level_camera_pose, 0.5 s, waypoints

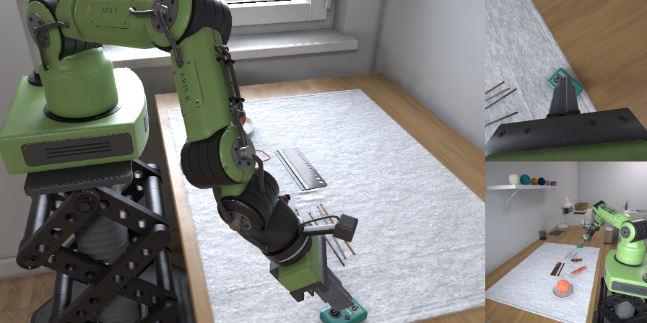R 145 533 429, 61 79 -7, -11 0 -99, 0. Camera 584, 0 56 83, 100 0 0
R536633357561579493489500401000

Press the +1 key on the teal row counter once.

R537637357561579493489500401000
